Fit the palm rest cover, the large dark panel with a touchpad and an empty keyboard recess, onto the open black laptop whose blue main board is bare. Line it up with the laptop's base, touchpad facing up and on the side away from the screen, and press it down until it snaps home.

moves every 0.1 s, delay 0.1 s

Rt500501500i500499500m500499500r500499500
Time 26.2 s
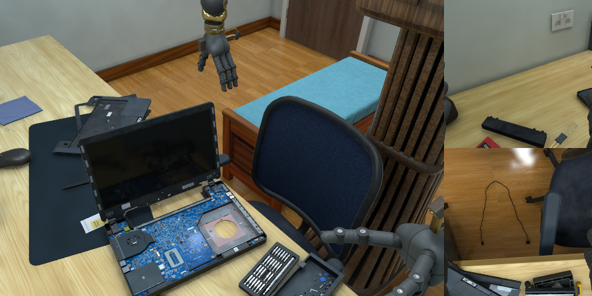C539 R493648529500600500563500423126t500425645i523574647m500574647r477574647e526538589 L545619332404507474476519595126t500576645i523426647m500426647r477426647e666611402

R496498501500499501500t500509500i500491500m500491500r500491500
R488496503501499502500t500512500i500488500m500488500r500488500
R478494505502498504500t500511500i500489500m500489500r500489500
R468491506502496506500t500509499i500490499m500490499r500490499
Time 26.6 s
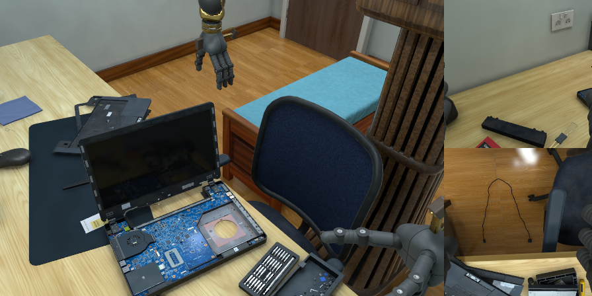C539 R489647530498600501564502423112t500434646i523564647m500564647r477564647e525536589 L545619332404507474476519595126t500576645i523426647m500426647r477426647e666611402

R460489509502495507500t500507499i500489499m500489499r500489499
R456487510503494508500t500506500i500489500m500489500r500489500
R454485512504494508500t500506500i500488500m500488500r500488500
R454485512504495508500t500507500i500494500m500494500r500494500
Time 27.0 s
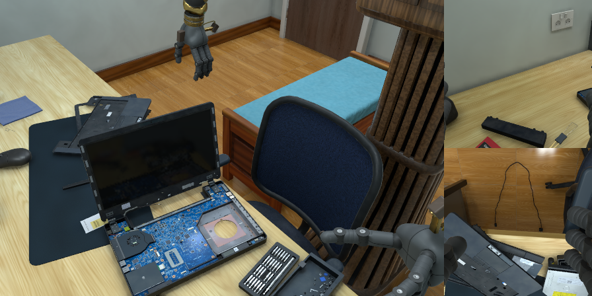C539 R470641535487599504570512429093t500441645i523551647m500551647r477551647e526541589 L545619332404507474476519595126t500576645i523426647m500426647r477426647e666611402

R455484513504495508500t500508500i500495500m500495500r500495500
R456482515504495507500t500509500i500497500m500497500r500497500
R456481516505494506500t500502500i500499500m500499500r500499500
R456481516506494504500t500507500i500494500m500494500r500494500
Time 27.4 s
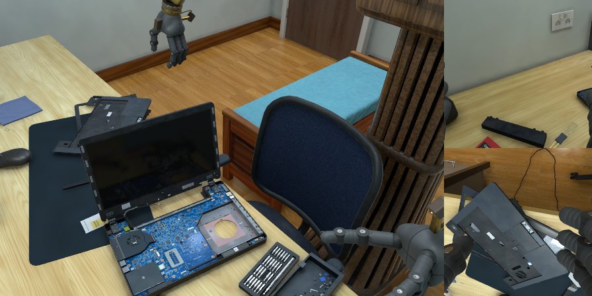C539 R450634541477597509573524436079t500449645i523545647m500545647r477545647e527549588 L545619332404507474476519595126t500576645i523426647m500426647r477426647e666611402

R457480517506494502500t500502499i500499500m500499500r500499500
R458479516505493500500t500505499i500499500m500499500r500499500
R464481510504491498500t500507500i500497500m500497500r500497500
R472484500502489494500t500516499i500492500m500492500r500492500
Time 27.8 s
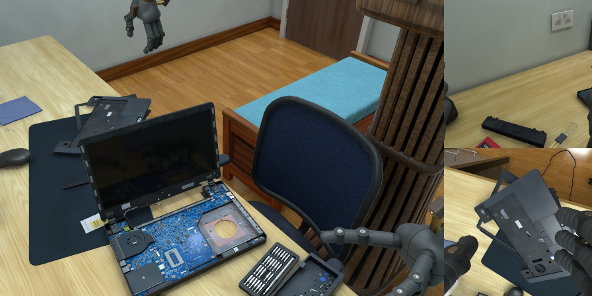C539 R430624549476596513581528448071t500454645i523543647m500543647r477543647e522564576 L545619332404507474476519595126t500576645i523426647m500426647r477426647e666611402

R477486494501487492500t500501500i500501500m500501500r500501500
R480487489500486491500
R486486478498483489500
R491484467495481488500
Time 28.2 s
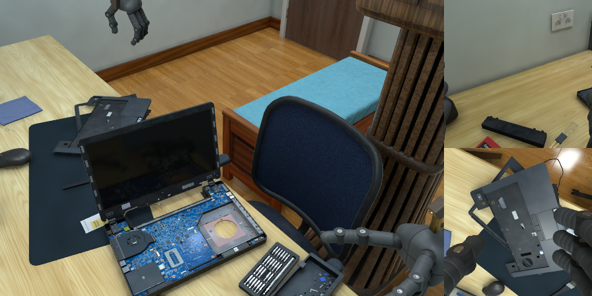C539 R422619545486599509592516464067t500457645i523542647m500542647r477542647e515568562 L545619332404507474476519595126t500576645i523426647m500426647r477426647e666611402

R495494466495482489500
R498510472496486492500
R499522482497491495500
R499528493499496498500
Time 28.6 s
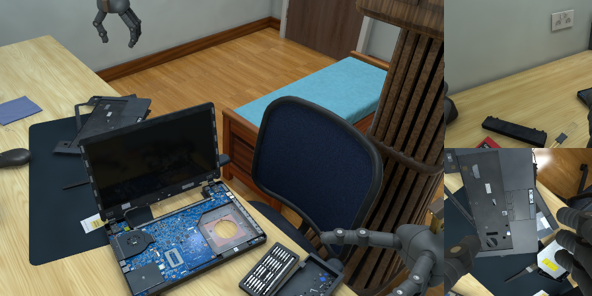C539 R420620531501600499599499488071t500455645i523543647m500543647r477543647e505567543 L545619331404507474476519595126t500576645i523426647m500426647r477426647e666611402

R500526499
R500519501
R501510500
R501503500
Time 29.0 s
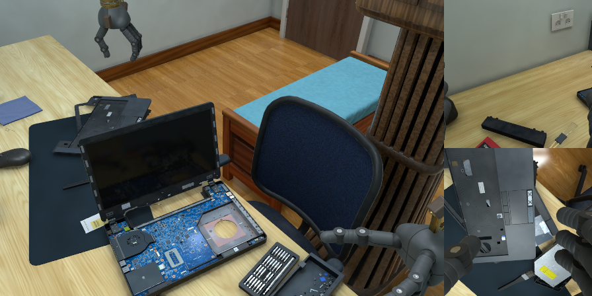C539 R420630531502600499599498490071t500455645i523543647m500543647r477543647e504567538 L545619332404507474476519595126t500576645i523426647m500426647r477426647e666611402

hold
R500499501
hold
hold
R500500500
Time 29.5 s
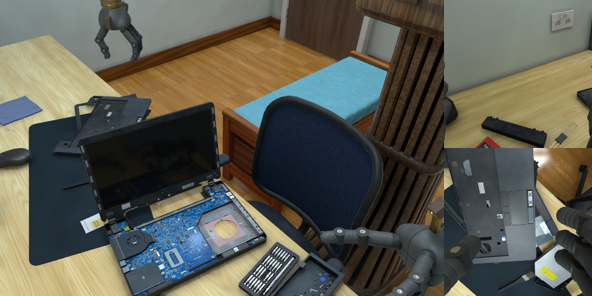C539 R420630531501600499599498490071t500455645i523543647m500543647r477543647e505568538 L545619332404507474476519595126t500576645i523426647m500426647r477426647e666611402

R500501500 L501499500
R500503500e500504500 Le501503499
R500505500e500507500 L500499500e501506499
R500507500e500509500 Le502508498
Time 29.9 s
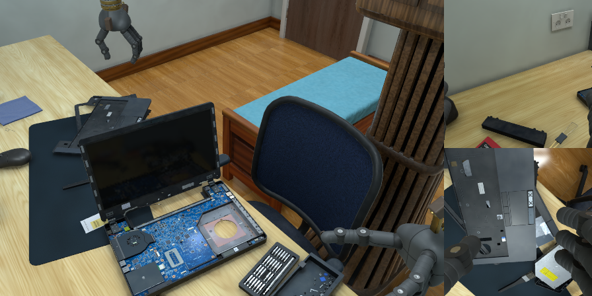C539 R420632531501600499599498489071t500455645i523543647m500543647r477543647e504569538 L545619332404507474476519595126t500576645i523426647m500426647r477426647e667612402

R500509500e500510500 Le502509498
R500512500e500513500 Le502511497
R500514500e500515500 Le503513497
R501515500e500516500 Le503514496
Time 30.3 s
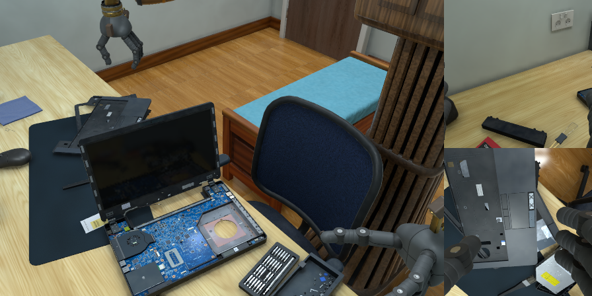C539 R420636531501600499599499489071t500455645i523543647m500543647r477543647e504573538 L545619332404507474476519595126t500576645i523426647m500426647r477426647e667616401

R500516500e500517501 L500498500e503515495
R500518501e500519500 Le503517494
R500519500e500520500 Le503518494
R500519500e500520500 Le502518494
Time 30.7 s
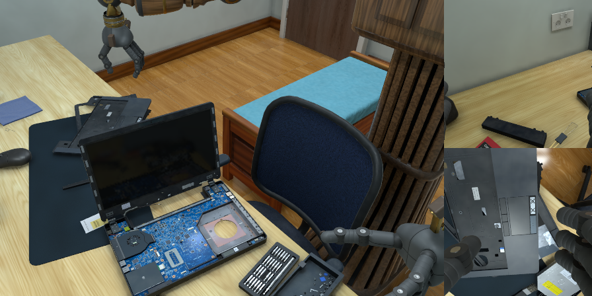C539 R420644531501600499599498489071t500455645i523543647m500543647r477543647e504581538 L545618332404507474476519595126t500576645i523426647m500426647r477426647e669623399

R500520500e500520500 Le502517493
R501521500e500520500 Le502517493
R501521500e500520500 Le502517493
R500521500e500520499 Le501517493
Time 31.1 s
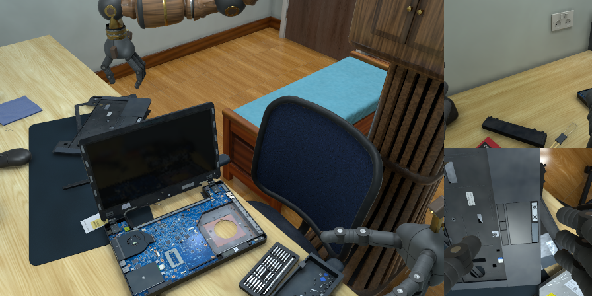C539 R420654531502600499599498489071t500455645i523543647m500543647r477543647e504590538 L545618332404507474476519595126t500576645i523426647m500426647r477426647e669630396

R500521500e500520499 Le501517492
R500521500e500520500 Le501516492
R500520500e500520500 Le500516492
R500519500e500520500 Le500516492
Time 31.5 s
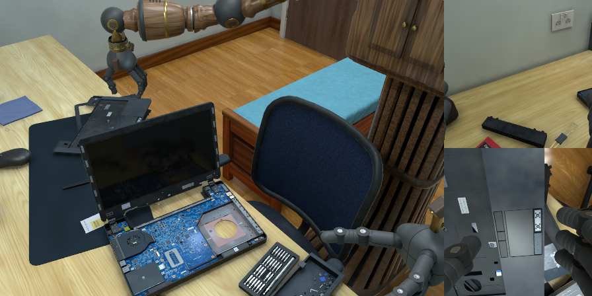C539 R420664531501600499599498489071t500455645i523543647m500543647r477543647e504601537 L545618332404507474476519595126t500576645i523426647m500426647r477426647e670640391

R500517501e500520501 Le500516491
R500515501e500520502 Le499516491
R500514500e500518501 L500500501e499514492
R500513500e500515500 Le499511494
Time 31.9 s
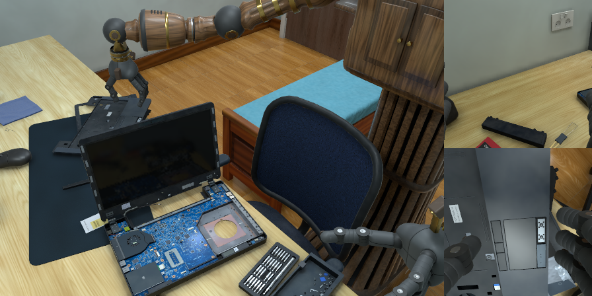C539 R420671531501600499599499489071t500455645i523543647m500543647r477543647e504608538 L545618332404507474476519595126t500576645i523426647m500426647r477426647e669645388

R501511500e500511500 Le500509495
R501509500e500509500 L501500500e500507496
R500507500e500507500 Le500505497
R500505500e500505500
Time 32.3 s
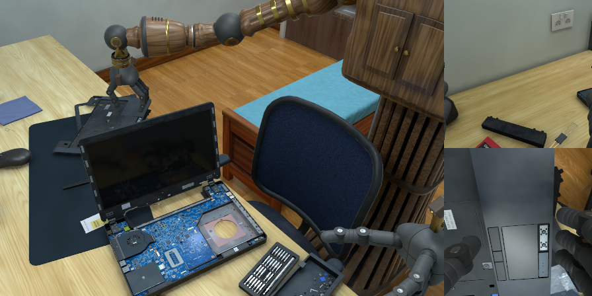C539 R420676531501600499599499489071t500455645i523543647m500543647r477543647e505613538 L545618332404507474476519595126t500576645i523426647m500426647r477426647e669649386

hold
hold
hold
R501501501 L500501500
R501503500
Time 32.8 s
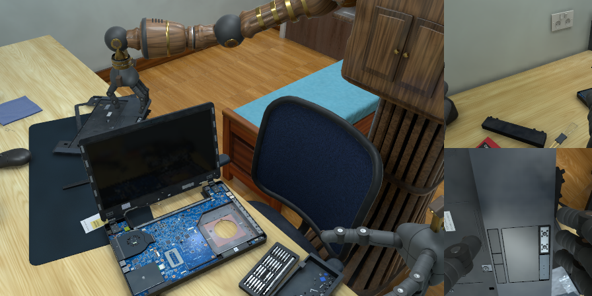C539 R420677531501600499599499489071t500455645i523543647m500543647r477543647e504614538 L545618332404507474476519595126t500576645i523426647m500426647r477426647e669650385

R500505500
R501505500
R501504500
R501504500
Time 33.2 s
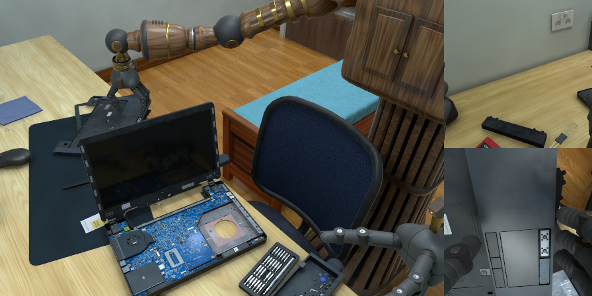C539 R420679531501600499599499489071t500455645i523543647m500543647r477543647e505615538 L545619332404507474476519595126t500576645i523426647m500426647r477426647e669650385

R501504500
R501505501
R501505500
R501504500
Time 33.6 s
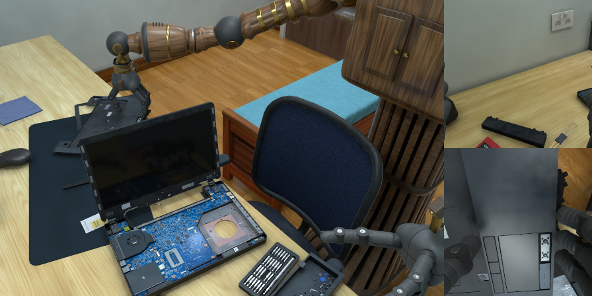C539 R420681531501600499599498489071t500455645i523543647m500543647r477543647e505615537 L545619332404507474476519595126t500576645i523426647m500426647r477426647e669650385

R500504500
R500504500
R500503500
R500504500
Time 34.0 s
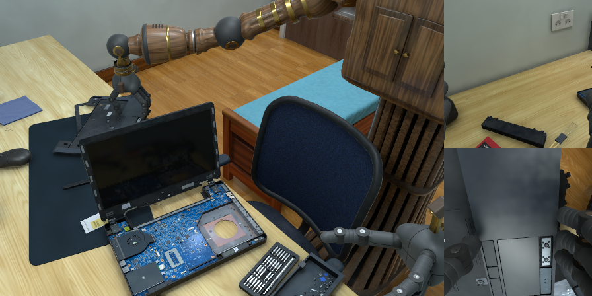C539 R420683531501600499599498490071t500455645i523543647m500543647r477543647e505616537 L545619332404507474476519595126t500576645i523426647m500426647r477426647e669650385

R500504500
R501503500
R501503500
R500504500
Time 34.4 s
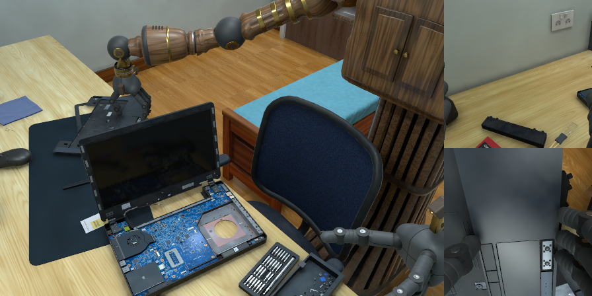C539 R421684531501600499599499490071t500455645i523543647m500543647r477543647e505616536 L545619332404507474476519595126t500576645i523426647m500426647r477426647e669650385

R500506500
R500500500
hold
hold
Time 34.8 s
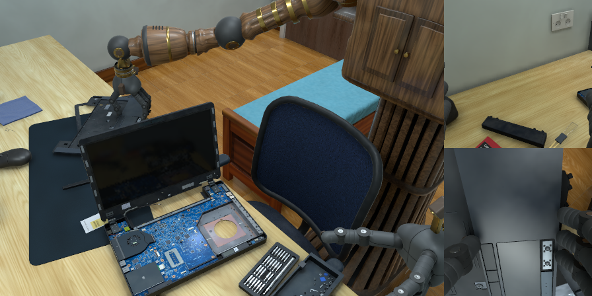C539 R420684531501600499599499490072t500455645i523544647m500544646r477544646e505615536 L545619332404507474476519595126t500576645i523426647m500426647r477426647e669650385

hold
hold
Rt500500501
Rt500507500i500493500m500493500r500493500
Rt500512500i500488500m500488500r500488500
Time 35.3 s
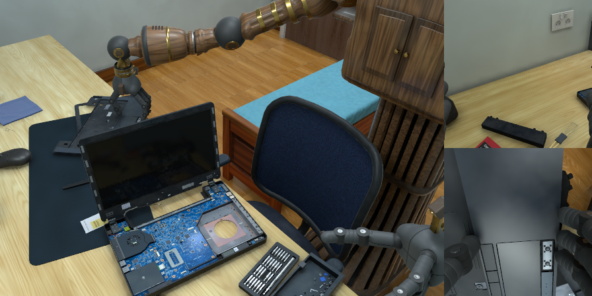C539 R420684531501600499599499489072t500455645i523544647m500544647r477544647e505615536 L545619332404507474476519595126t500576645i523426647m500426647r477426647e669650385

Ri500488500m500488500r500488500
Rt500512500i500499500m500494500r500499500
Rt500507499i500497499m500497499r500497499
Rt500519496i500491498m500491498r500491498
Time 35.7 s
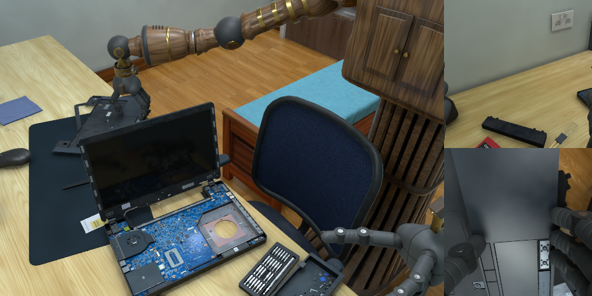C539 R420684531501600499599499489060t500461645i523538647m500538647r477538647e505615536 L545619332404507474476519595126t500576645i523426647m500426647r477426647e669650385

Rt500529491i500484497m500484497r500484497
Rt500529492
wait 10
R501500500 L500498500
R501496500e500494500 L500494500e500494500
R500489500e499486499 L500487500e500487501
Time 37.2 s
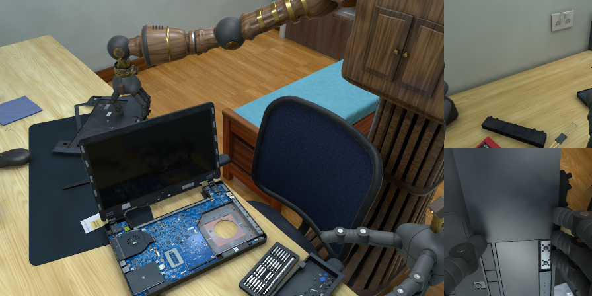C539 R421683531502600499599498489060t500461645i523538646m500538647r477538647e505615536 L545617332404507474476519595126t500576645i523426647m500426647r477426647e669649385

R500480500e499480500 L501481500e500482500
R501473500e500480502 L501476500e499479499
R500471500e501479503 L501474501e499478498
R500475500e500479502 L501476501e500479499
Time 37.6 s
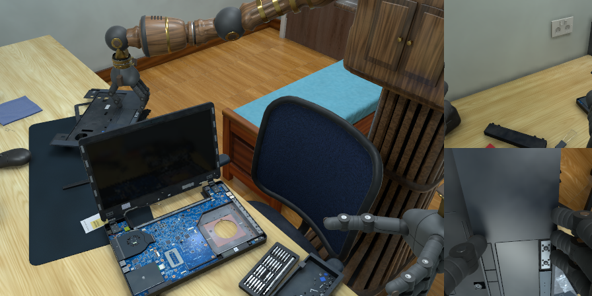C539 R420674531501600499599498489060t500461645i523538646m500538647r477538647e505608536 L545609332404507474476519595126t500576645i523426647m500426647r477426647e669643385

R500479500e500480501 L500479500e500480500
R500480501e500480501 L500480500e500480500
R500479500e500480501 L501480500e500480500
R501479500e500480501 L501480500e500480500
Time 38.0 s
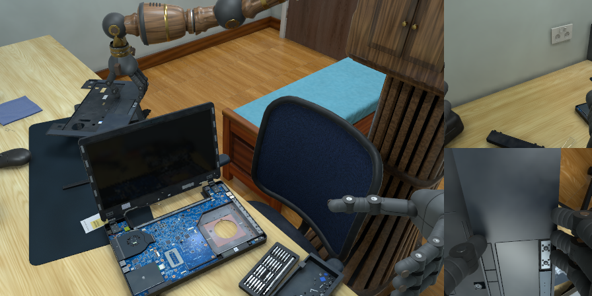C539 R420665531502600499599498489060t500461645i523538646m500538647r477538647e505599536 L545599332404507474476519595126t500576645i523426647m500426647r477426647e669633384

R501479500e500480501 L501480500e500480501
R500479500e500480501 L500480500e500480501
R500481500e500480500 L500482500e500481501
R500486500e500480498 L501486500e501482503
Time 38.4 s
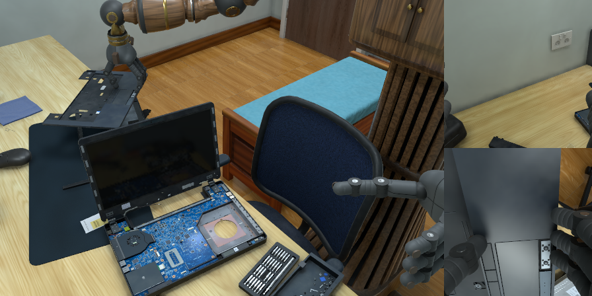C539 R420656531502600499599498489060t500461645i523538646m500538647r477538647e505590536 L545590332404507474476519595126t500576645i523426647m500426647r477426647e669624384

R500493500
hold
L500500500
hold
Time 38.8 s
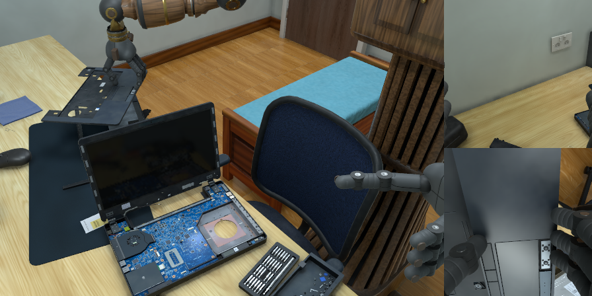C539 R421654531502600499599498490060t500461645i523538646m500538647r477538647e505585536 L545588332404507474476519595126t500576645i523426647m500426647r477426647e669620385

hold
R502494493498501502500
R503489485497503504500
R505483475496506507500
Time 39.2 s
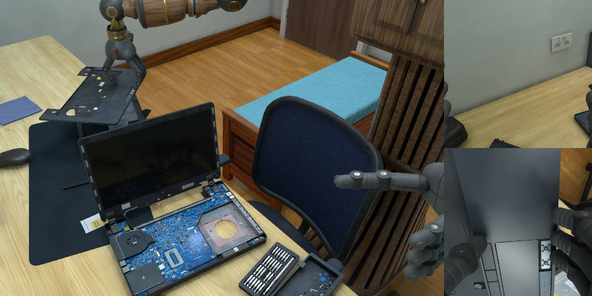C539 R421652528500600498599500488060t500461645i523538646m500538647r477538647e505586537 L545588332404507474476519595126t500576645i523426647m500426647r477426647e669620385

R507478466494508509500
R509476460493508509500
R510474457492509510500
R510473455492510511500
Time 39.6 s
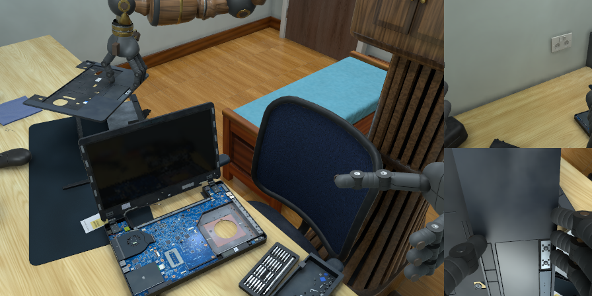C539 R423643513486599491596512476060t500461645i523538646m500538647r477538647e512593544 L545588332404507474476519595126t500576645i523426647m500426647r477426647e669620385

R509473455492509510500
R509473455492509510500
R509474455492509510500
R509474456492509509500
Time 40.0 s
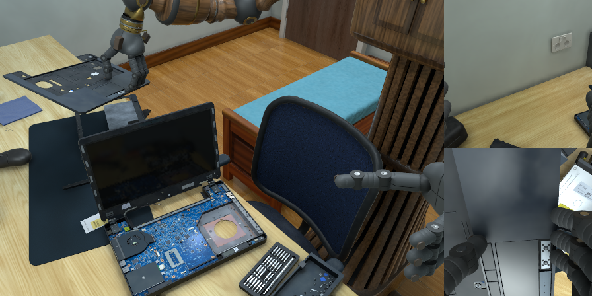C539 R427631492468593484588523460060t500461645i523538646m500538647r477538647e517599544 L545588332404507474476519595126t500576645i523426647m500426647r477426647e669620385

R509474455493509507500
R510474455493509506500
R511474455493508504500
R511474456493508502500
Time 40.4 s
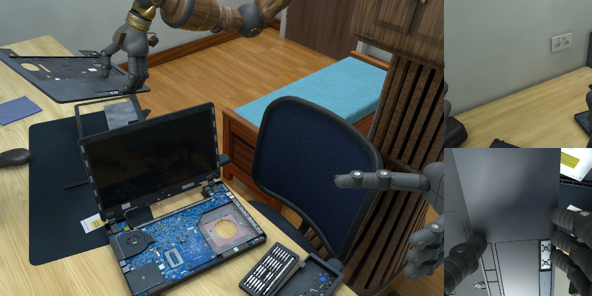C539 R431620472456587479579527445060t500461645i523538647m500538647r477538647e519604533 L545588332404507474476519595126t500576645i523426647m500426647r477426647e669620385

R511475455492507501500
R512475455492507500500
R513475456493507498500
R513475456493506496500
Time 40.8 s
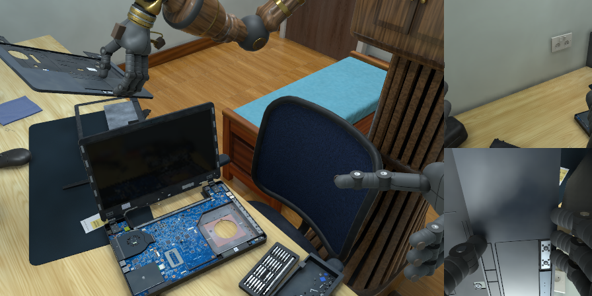C539 R435609452453585475571520433060t500461645i523538647m500538647r477538647e519606514 L545588332404507474476519595126t500576645i523426647m500426647r477426647e669620385

R513475455492505494500
R513475455492505493500
R514476456492505492500
R515476456492505491500
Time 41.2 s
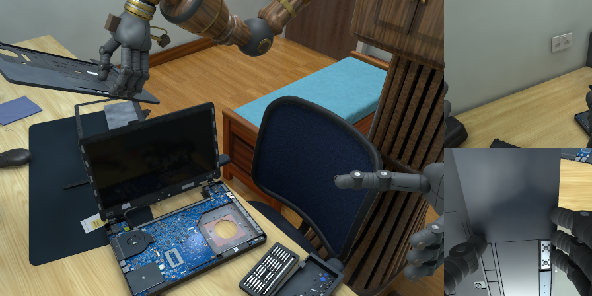C539 R441599431459586469566504425060t500461645i523538646m500538647r477538647e519601494 L545588332404507474476519595126t500576645i523426647m500426647r477426647e669620385

R514476456492505491500
R514476456492505491500
R515478456492505491500
R517481456492504490500
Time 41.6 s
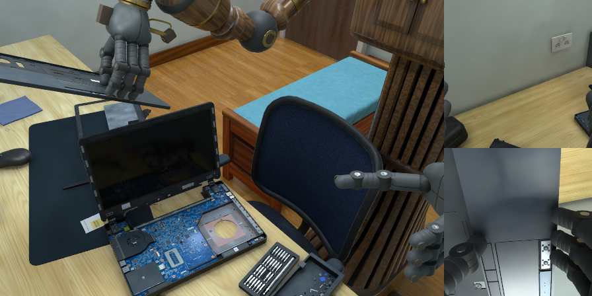C539 R447589411470587462559486421060t500461645i523538646m500538647r477538647e519590478 L545588332404507474476519595126t500576645i523426647m500426647r477426647e669620385

R520486457492504490500
R524496460494504490500
R528507464496503490500
R530519472498502490500
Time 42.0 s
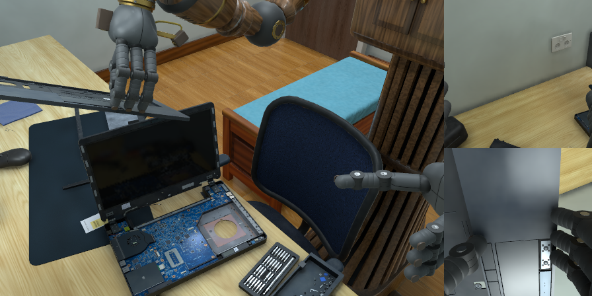C539 R457586392481587455550469419060t500461645i523538646m500538647r477538647e522582467 L545588332404507474476519595126t500576645i523426647m500426647r477426647e669620385

R530529481499500492500
R527536490501499493500
R525538497503499494500
R524540502504498496500
